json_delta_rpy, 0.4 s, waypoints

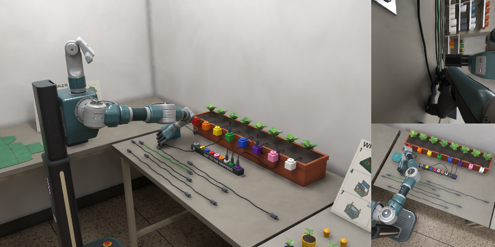R 484 42 1, -37 57 -74, -85 -53 2, 16, tips 17 25 106, 17 69 108, 7 44 74, -10 41 66, -22 39 60. Base. Camera -434 -1627 836, 51 78 -35, 83 -56 -4

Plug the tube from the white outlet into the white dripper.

{"arm": {"position": {"x": -1.2, "y": -1.4, "z": -1.6}, "rotation": {"roll": -0.1, "pitch": -0.1, "yaw": 0.0}, "grip": 0.10, "thumb": {"thumb_x": 0.8, "thumb_y": 3.9, "thumb_z": 1.0}, "index": {"index_x": 0.1, "index_y": -5.2, "index_z": 0.8}, "middle": {"middle_x": 0.0, "middle_y": 0.4, "middle_z": -0.8}, "ring": {"ring_x": 0.0, "ring_y": 0.2, "ring_z": 0.0}, "little": {"little_x": 0.4, "little_y": 0.1, "little_z": -0.5}}, "base": {"forward": 0.1, "left": 0.0, "turn_left": 0.0}}
